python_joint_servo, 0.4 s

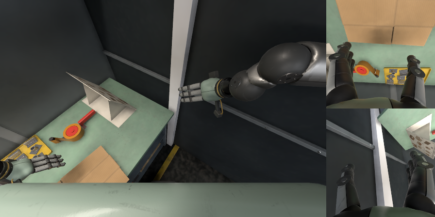R joints 106 56 -98 142 -67 -27 65, 502 -153 414, 61 25 -75, -32 94 5, 126, tips 0 -75 145, 23 74 147, 0 74 147, -23 74 147. L joints 94 122 -114 125 -68 -9 45, 217 510 207, 10 -7 -99, -70 71 -12, 126, tips 0 76 145, 23 -74 147, 0 -74 147, -23 -74 147. Torso joints 905. Base. Head 0 55. Camera 133 -7 820, 57 0 -82, 0 -100 0
right.servo_j([1.850, 0.981, -1.706, 2.484, -1.172, -0.477, 1.132])
right.gripper.move(0.126)
right.move_thumb(0.000, -0.075, 0.145)
right.move_index(0.023, 0.074, 0.147)
right.move_middle(0.000, 0.074, 0.147)
right.move_ring(-0.023, 0.074, 0.147)
left.servo_j([1.637, 2.134, -1.992, 2.184, -1.183, -0.162, 0.784])
left.gripper.move(0.126)
left.move_thumb(0.000, 0.076, 0.145)
left.move_index(0.023, -0.074, 0.147)
left.move_middle(0.000, -0.074, 0.147)
left.move_ring(-0.023, -0.074, 0.147)
torso.move(0.905)
base.move(0.000, 0.000, 0.000)
head.move(0.000, 0.961)

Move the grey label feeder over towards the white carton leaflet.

right.servo_j([1.847, 0.991, -1.706, 2.482, -1.166, -0.476, 1.119])
left.servo_j([1.637, 2.133, -1.991, 2.191, -1.184, -0.165, 0.792])
left.move_thumb(0.000, 0.076, 0.144)
base.move(-0.051, 0.039, 0.187)
